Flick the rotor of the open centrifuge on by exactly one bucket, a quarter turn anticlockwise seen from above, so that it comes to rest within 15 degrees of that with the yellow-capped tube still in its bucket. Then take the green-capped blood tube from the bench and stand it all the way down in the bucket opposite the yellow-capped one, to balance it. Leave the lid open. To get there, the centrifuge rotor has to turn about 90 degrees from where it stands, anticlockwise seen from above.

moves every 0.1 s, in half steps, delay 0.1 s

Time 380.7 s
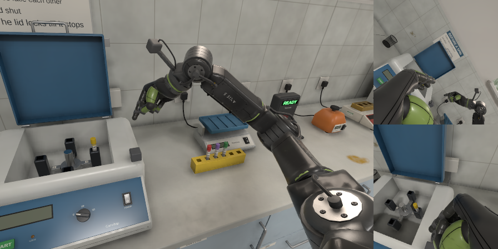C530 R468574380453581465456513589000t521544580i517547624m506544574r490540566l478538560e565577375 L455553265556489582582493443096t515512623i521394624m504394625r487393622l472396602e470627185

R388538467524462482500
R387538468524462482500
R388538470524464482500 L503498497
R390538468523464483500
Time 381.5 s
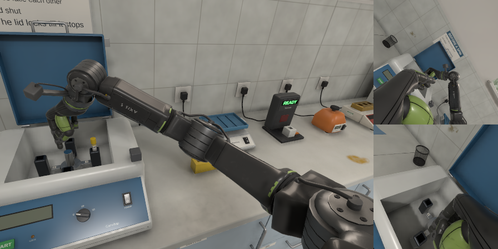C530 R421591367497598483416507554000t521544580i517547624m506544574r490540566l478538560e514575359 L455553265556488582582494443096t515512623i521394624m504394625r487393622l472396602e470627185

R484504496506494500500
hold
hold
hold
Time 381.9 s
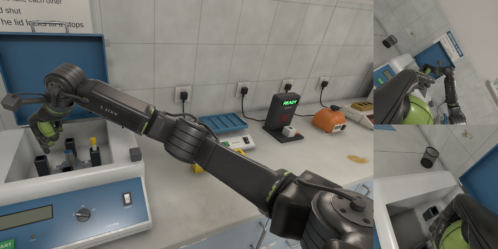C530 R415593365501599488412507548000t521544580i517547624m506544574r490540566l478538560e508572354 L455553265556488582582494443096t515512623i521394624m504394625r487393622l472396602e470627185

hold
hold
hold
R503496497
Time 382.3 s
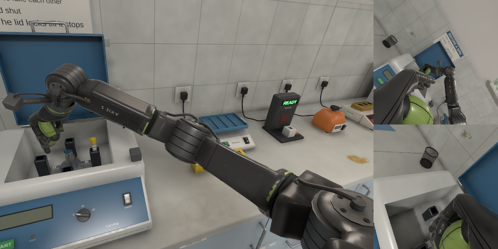C530 R415594365501599488413506548000t521544580i517547624m506544574r490540566l478538560e508573355 L455553265556488582582494443096t515512623i521394624m504394625r487393622l472396602e470627185

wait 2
R501502499
R500520497
R499544496499502501500
R500564497
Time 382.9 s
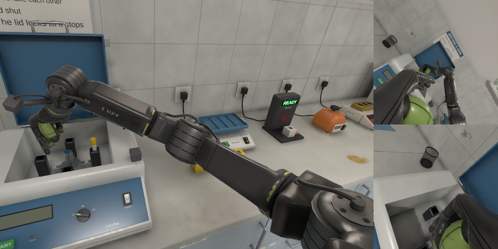C530 R414595365500599488413506548000t521544580i517547624m506544574r490540566l478538560e508574355 L455553265556488582582494443096t515512623i521394624m504394625r487393622l472396602e470627185

R501572499
R503560497
R507540499e506528497
R530518499
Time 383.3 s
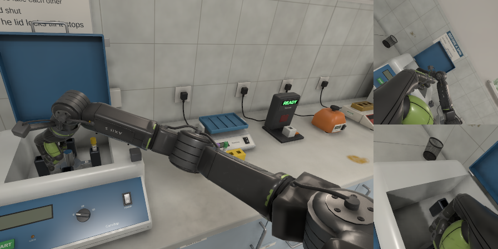C530 R414610365500599487413506549000t521544580i517547624m506544574r490540566l478538560e510581355 L455553265556489582582494443096t515512623i521394624m504394625r487393622l472396602e470627185

R555502502
R578496522
R586496544
R573498568
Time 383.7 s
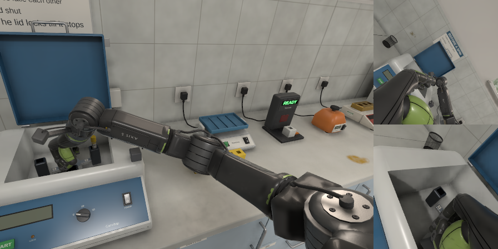C530 R424613367499599488413505549000t521544580i517548625m506544574r490540566l478538560e521586362 L455553264556488582582494443096t515512623i521394624m504394625r487393622l472396602e471627185

R552492578
R528462554
R508426520
R499398499
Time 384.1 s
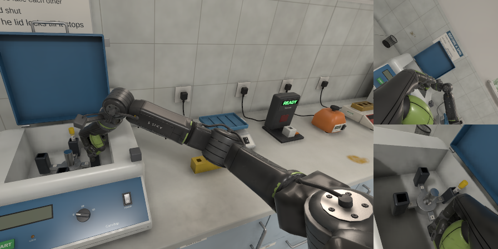C530 R436610382499599487413506549000t521544580i517547624m506544574r490540566l478538560e531584367 L455553265556489582582494443096t515512623i521394624m504394625r487393622l472396602e471627185

R499394493e469454494
R501430493e476474493
R501476496
hold
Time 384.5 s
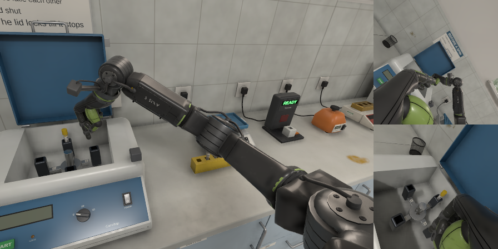C530 R436591381500599487413506549000t521544580i517547624m506544574r490540566l478538560e526576367 L455553265556488582582494443096t515512623i521394624m504394625r487393622l472396602e471627185

hold
Ri500501500
Rt499500508i499509503m500500504
Rt498492529i498527505m499505523
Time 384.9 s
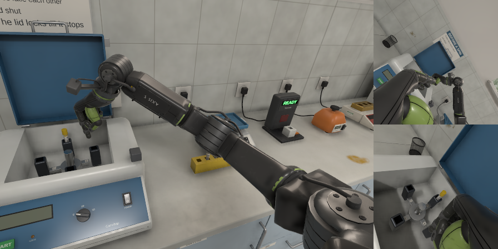C530 R436590381500599487413506549000t521544580i517547624m506544574r490540566l478538560e526576367 L455553265556489582582494443096t515512623i521394624m504394625r487393622l472396602e471627185

Rt496468543i503547503m499528544
Rt495450533i505546498m500551543l501501500
Rt496453513i506531496m501551525
Rt498474500i505515496m501536506
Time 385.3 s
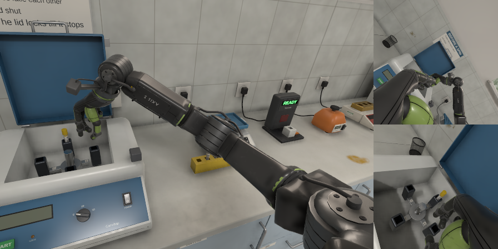C530 R436590381500599487413506549049t517516624i519590628m505570619r490540566l478539560e526576367 L455553265556489582582494443096t515512623i521394624m504394625r487393622l472396602e471627185

Rt500489498m501517500
Rt500496499
Ri500501500
hold
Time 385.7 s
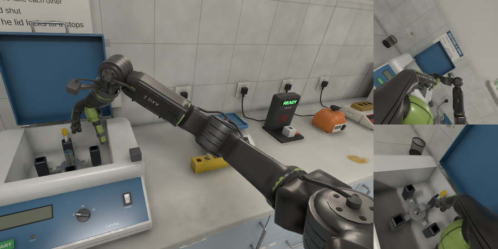C530 R436590381500599487413506549096t515488623i524605624m506606625r490540566l479539560e526576367 L455553265556489582582494443096t515512623i521394624m504394625r487393622l472396602e471627185

hold
hold
R521480502504506501500t500510501i500495501m500494500
R545464509507514501500t500516501i500488501m500488500
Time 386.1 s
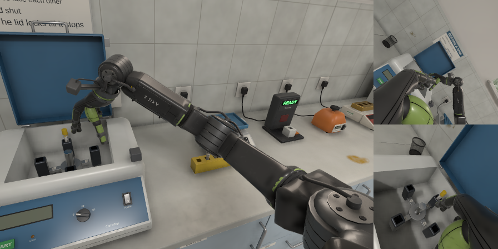C530 R436590381500599488413506549096t515488623i524605624m506606625r490540566l479539560e526576367 L455553265556489582582494443096t515512623i521394624m504394625r487393622l472396602e471627185

R569458516508524503500t500515501i500487501m500488500
R586462522508530503500t500512500i500489500m500488500
R597474524510530504500t500514500i500489500m500488500
R602490526510530504500t500512500i500490500m500488500
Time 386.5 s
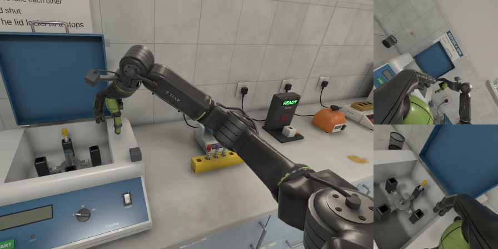C530 R452582386495600495424499565068t515507624i524590626m506590625r490540566l479539560e538574372 L455553265556489582582494443096t515512623i521394624m504394625r487393622l472396602e471627185

R605502526510530501500t500506500i500489500m500488500
R603510524510530501500t500503500i500496500m500495500
R603512524508530503500i500495500m500496500
R603512524508530503500t500506499i500497499m500497499r500500499l500500499
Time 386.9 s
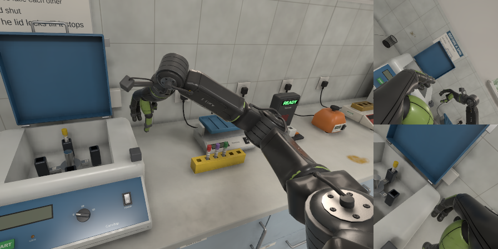C530 R475584393491600504442491581047t515516624i524579626m506578626r490540566l479539560e560574376 L455553265556489582582494443096t515512623i521394624m504394625r487393622l472396602e471627185

R603512524511528503500t500501500i500498500m500498500r500499500l501500500
R600510524511528503500r500500501l501500500
R600510524508530503500r500500501
R600512524508530503500
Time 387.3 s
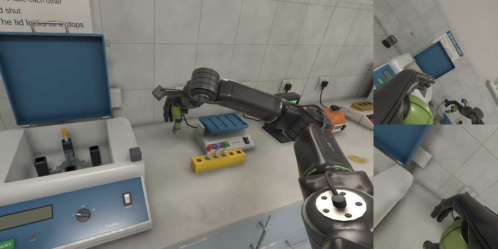C530 R497587400490598514462483591043t515518624i524577626m506576625r490540566l479539560e584566373 L455553265556489582582494443096t515512623i521394624m504394625r487393622l472396602e471627185

R602512526510530504500
R602512526510530504500
R602512526508528503500
R600510524510528501500
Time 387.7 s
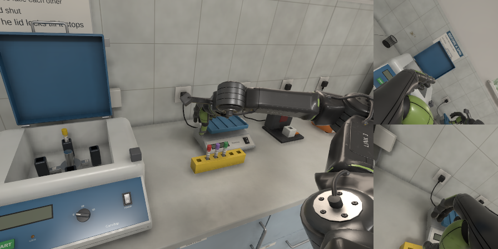C530 R520591407491597523484476596044t515518624i524577626m506576625r490540566l479539560e603552363 L455553265556489582582494443096t515512623i521394624m504394625r487393622l472396602e471627185

R602512526511530503500
R599516526510530504500
R585532529508526503500e528490469
R565548529507522501500
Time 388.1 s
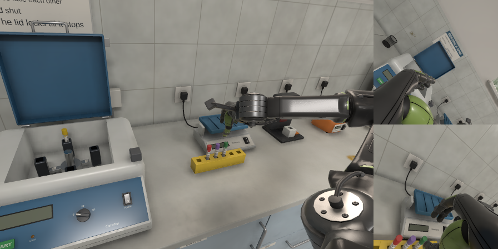C530 R542595413494595532506469595044t515518624i524577626m506576625r490540566l479539560e615543352 L455553265556489582582494443096t515512623i521394624m504394625r487393622l472396602e471627185

R539552526
R517546517
R503528506
hold
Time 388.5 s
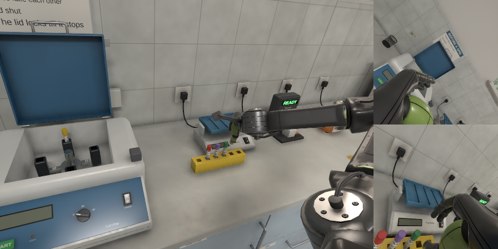C530 R549607419496594534513467593044t515518624i524577626m506576625r490540566l479539560e616544351 L455553265556489582582494443096t515512623i521394624m504394625r487393622l472396602e470627185

hold
R500496497
hold
hold
R490508507500502500500t500505500i500494500m500495500
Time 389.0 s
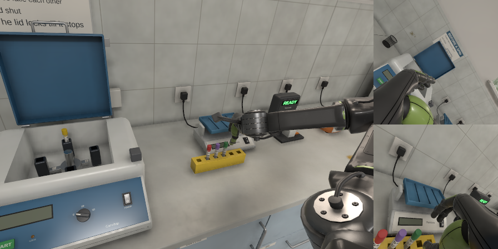C530 R549607419496594534513467593044t515518624i524577626m506576625r490540566l479539560e615544351 L455553265556489582582494443096t515512623i521394624m504394625r487393622l472396602e470627185

R483518514
R484528513t500505500i500494500m500495500
R493534507t500504500i500494500m500495500
R496532501t500504500i500494500m500495500
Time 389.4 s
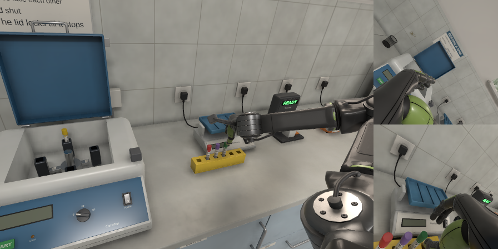C530 R546611421496594534514467593034t515522624i524571626m506571625r490540566l479539560e612547355 L455553265556489582582494443096t515512623i521394624m504394625r487393622l472396602e470627185

R499528499501502501500t500504500i500494500m500495500
R500520497t500505500i500494500m500494500
R501514499t500505500i500494500m500494500
Rt500505500i500493500m500494500
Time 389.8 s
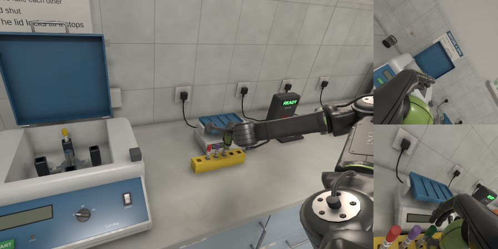C530 R546618422496594534515467593022t515527625i524563626m506565626r490540566l479539560e610548357 L455553265556489582582494443096t515512623i521394624m504394625r487393622l472396602e470627185

Rt500505500i500493500m500494500
Rt500505500i500493500m500494500
Rt500500499i500498499m500494500
R500498497t500503499i499498498m500499499
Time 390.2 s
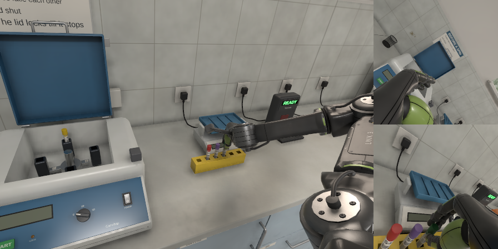C530 R546619422496594534515467593011t515531625i524557627m506557626r490540566l479539560e610549358 L455553265556489582582494443096t515512623i521394624m504394625r487393622l472396602e470627185

Rt501508498i499494498m500498498r500500499l500500499
R500498497t501513497i499493498m500497498r500500497l500500497
Rt501510498i499493499m500497499
Rr500500497l501500497
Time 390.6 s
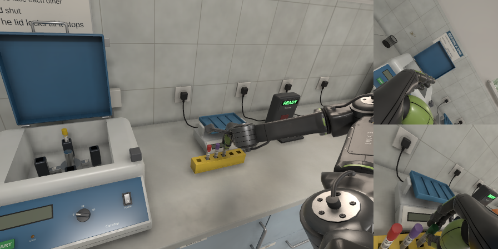C530 R546619422496594534515467593009t515532625i524555626m506556625r490540565l479539559e610549358 L455553265556489582582494443096t515512623i521394624m504394625r487393622l472396602e470627185

Ri498494498r500500497l501500498
Rr500500497l500500498
Rr500500497l500500498
R500494497
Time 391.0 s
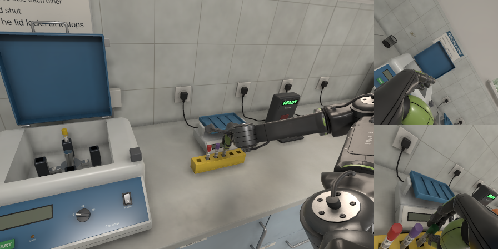C530 R546619422496594534515467593009t515532625i524555626m506556626r490540561l479539555e610549358 L455553265556489582582494443096t515512623i521394624m504394625r487393622l472396602e470627185

R500472497t502510497m500496498r500501498l500501498
R499446499
R499420499500496500500e523488477
R496402499500490500500r500501499l500501499e526486472
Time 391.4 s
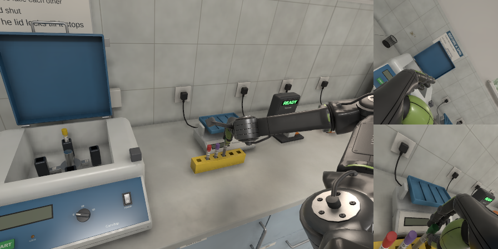C530 R546611422496594534515467593009t515532625i524555626m507556625r490541559l478540553e611547356 L455553265556489582582494443096t515512623i521394624m504394625r487393622l472396602e470627185

R487396499499484499500e520482475
R472404497499480499500e511488486
R442424498499478499500r499501499e489506514
R414450498499478499500
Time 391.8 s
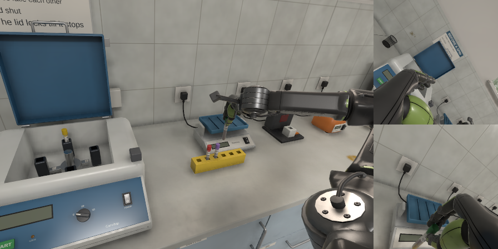C530 R541590422493594533503467594009t515532625i524555626m507556625r490541558l478541552e615544351 L456553265556489582582494443096t515512623i521394624m504394625r487393622l472396602e470627185

R401464500499478499500
R398468497499478499500
R398470491499480499500
R401472485500480500500
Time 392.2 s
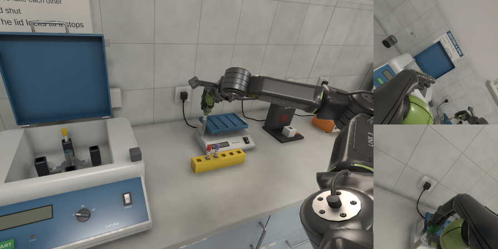C530 R519582421489595529486469594009t515532625i524555626m507556625r490542557l478541552e605550362 L455553265556489582582494443096t515512623i521394624m504394625r487393622l472396602e471627185

R403474478500478500500
R404476468500478500500
R404480460500480500500
R408482453499480499500e402550524
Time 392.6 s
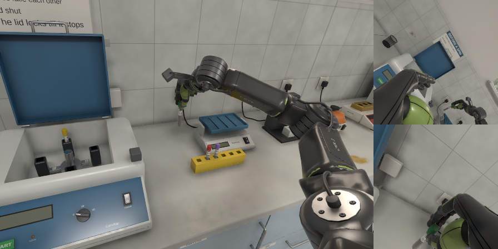C530 R498577416485595527471470591009t515532625i524555626m507556625r490542557l478541552e587564372 L455553265556489582582494443096t515512623i521394624m504394625r487393622l472396602e471627185

R411484447497480500500e412534514
R415486443499480501500
R415490437500478500500
R415488437500480500500
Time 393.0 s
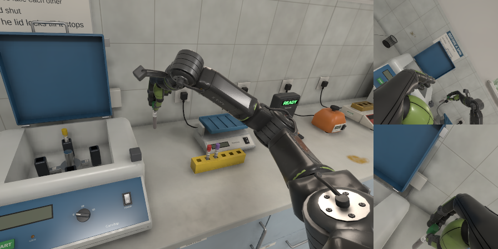C530 R477574404482596522457472586009t515532625i524555626m507556625r490542557l478541552e566573376 L455553265556489582582494443096t515512623i521394624m504394625r487393622l472396602e471627185

R417488439499480499500
R415490437497480500500
R415490437497480500500
R415488437499478499500
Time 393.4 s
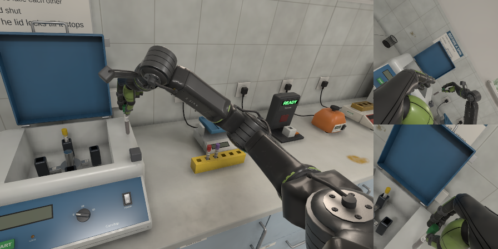C530 R458572390480596518444473578009t515532625i524555626m507556625r490542557l478541552e548576374 L455553265556489582582494443096t515512623i521394624m504394625r487393622l472396602e471627185

R417488439500480500500
R417490439499480501500
R418492437497480500500e427494469
R420496439499480501500e429496466
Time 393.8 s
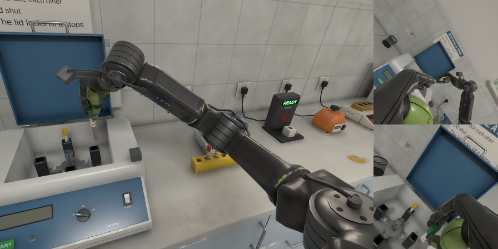C530 R439570377478597514432475569009t515532625i524555626m507556625r490542557l478541552e531574369 L455553265556489582582494443096t515512623i521394624m504394625r487393622l472396602e471627185

R434524450499484501500e452514472
R452552463500488500500t503511497i499494498r500501499
R477560480t503512497i499493498m499496498l500500499
R497552494499498501500
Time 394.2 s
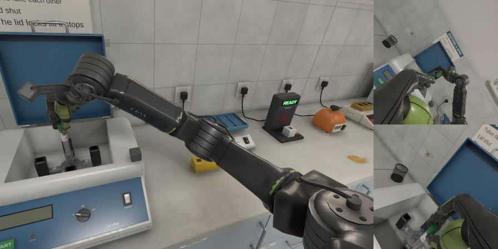C530 R426577367478597511424476561008t515532625i524555626m507556625r490543557l478541552e520577363 L455553265556488582582494443096t515512623i521394624m504394625r487393622l472396602e471627185

R504528499
hold
hold
R501498499
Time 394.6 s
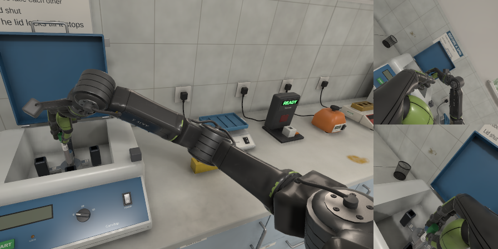C530 R426583367477597510424476561008t516533625i525555627m506556625r490543556l478541551e521581363 L455553265556489582582494443096t515512623i521394624m504394625r487393622l472396602e471627185

Ri497492497
R503500500497500503500
R506502500496500504500
R507502501494500506500
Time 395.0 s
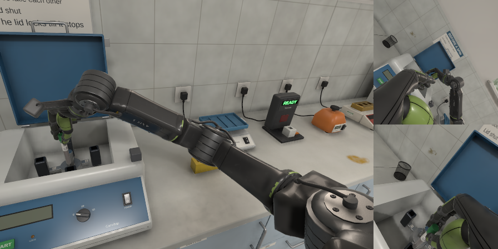C530 R426583367476597509424476561008t516532625i524555626m506556625r490543556l478541551e522581364 L455553265556488582582494443096t515512623i521394624m504394625r487393622l472396602e471627185

R504502501494500506500
R503506500
R503508497499500501500
R503508497
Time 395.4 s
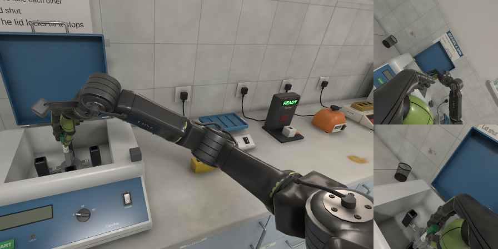C530 R426585367473596506425476562008t516532625i524555626m506555625r490543556l478541551e524583364 L455553265556489582582494443096t515512623i521394624m504394625r487393622l472396602e471627185

R501508499
R501508499
R501508499
R503508497
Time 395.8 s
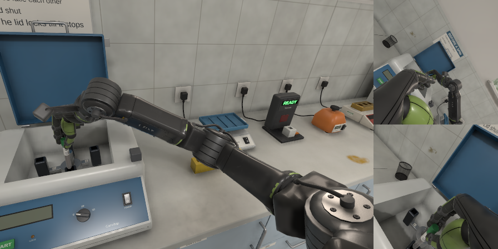C530 R426587367473596505425476562008t516532625i524555626m506555625r490543556l478541551e525584365 L455553265556489582582494443096t515512623i521394624m504394625r487393622l472396602e471627185

R503508497
R501508499t501512496m500497499
R501508499
R503510497
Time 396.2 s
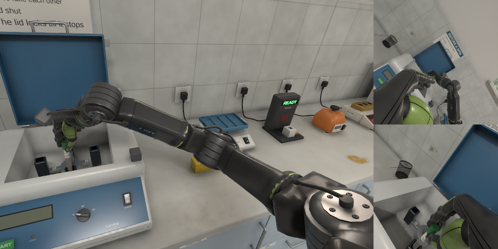C530 R426589367473596505425475562008t515532625i524555626m506556625r490543556l478541551e526585365 L455553265556489582582494443096t515512623i521394624m504394625r487393622l472396602e471627185

R503510497
R501508499
R501506499
R503508497
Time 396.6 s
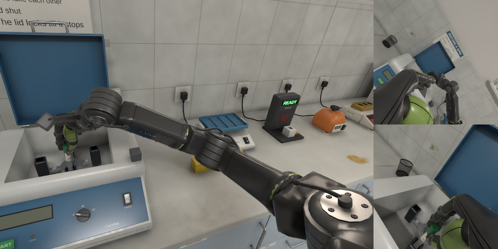C530 R426592367473596505425476562008t515532624i524555626m506556625r490543556l478541551e526586365 L455553265556489582582494443096t515512623i521394624m504394625r487393622l472396602e471627185

R503508497
R501508499
R501508499
R501508499
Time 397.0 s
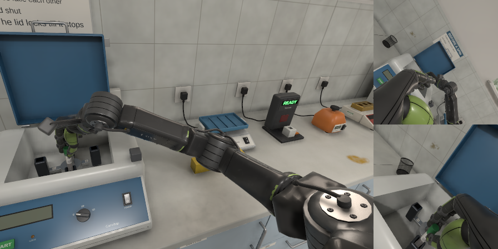C530 R426594367473596505425476562008t515532624i524555626m506556625r490543556l478541551e527587365 L455553265556489582582494443096t515512623i521394624m504394625r487393622l472396602e471627185

R503508497
R503508497
R501508499
R501508499
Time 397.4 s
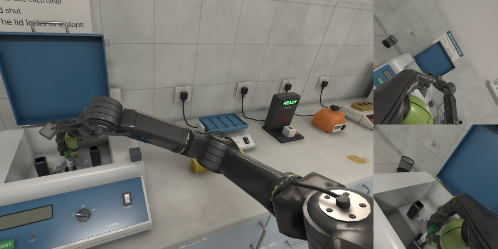C530 R426597367473596505425476562008t515532624i524555626m506556625r490543556l478541551e528588365 L455553265556489582582494443096t515512623i521394624m504394625r487393622l472396602e471627185

R501508499
R503508497
R503508497
R501508499
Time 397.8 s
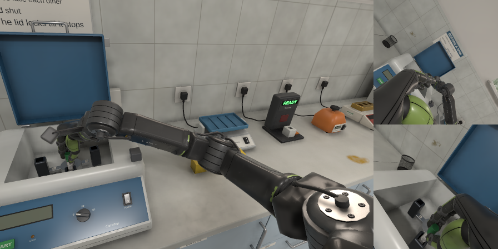C530 R426599367473596505425476562008t515532624i524555626m506556625r490543556l478541551e528589365 L455553265556489582582494443096t515512623i521394624m504394625r487393622l472396602e471627185

R501508499
R501508499
R503508497e499510496
R503510497e499510496
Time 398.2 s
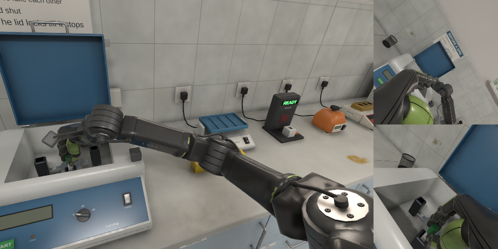C530 R426602367473596505425476562008t515532624i524555626m506556625r490543556l478541551e529590365 L455553265556489582582494443096t515512623i521394624m504394625r487393622l472396602e471627185

R501496499e497498500
hold
hold
hold
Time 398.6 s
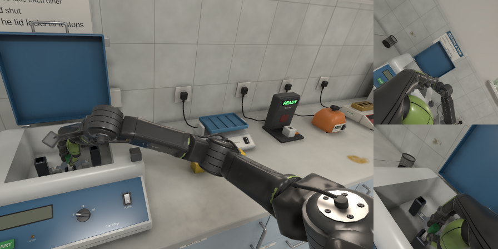C530 R426602367473596505425476562007t515533624i524555626m506556625r490543556l478541551e529590365 L455553265556488582582494443096t515512623i521394624m504394625r487393622l472396602e470627185

hold
hold
Rt502509498i499493498m500497499
Rt501503499i499497499m500499499
Rt500499500i500501500m500501500
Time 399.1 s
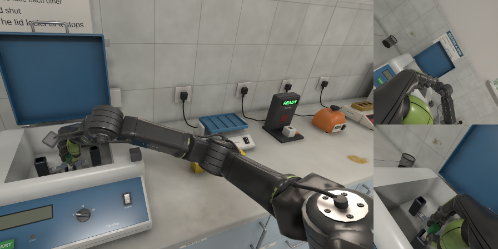C530 R426602367473596505425476562008t515533624i525555627m506556626r490543556l478541551e529590365 L455553265556489582582494443096t515512623i521394624m504394625r487393622l472396602e470627185

Rt500497500i500503500m500503500
Rt500496500i500505500m500505500
Rt500485500i500522500m500516500r500499504l501499503
Rt500483500i500522499m500520500
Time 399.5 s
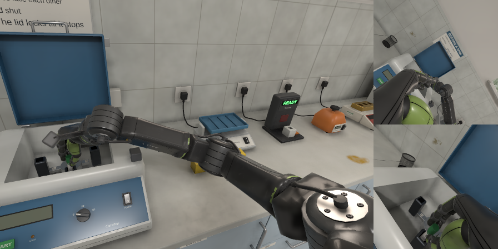C530 R426602367473596505425476562016t515529624i524560627m506561625r490543556l478541551e529590365 L455553265556489582582494443096t515512623i521394624m504394625r487393622l472396602e470627185

Rt500489500i499515499m500515500r501497505l501497504
Rr500498504l500499504
Rr500498503l500500504
Rr500500502
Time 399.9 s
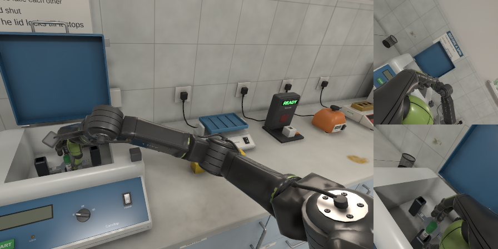C530 R426602367473596505425476562049t514515624i524579626m506579626r490540563l478539557e529590365 L455553265556489582582494443096t515512623i521394624m504394625r487393622l472396602e470627185

Rr500500502
Rl501500501
Rr500500502
hold
Rl500500501
R501492499
R501474499
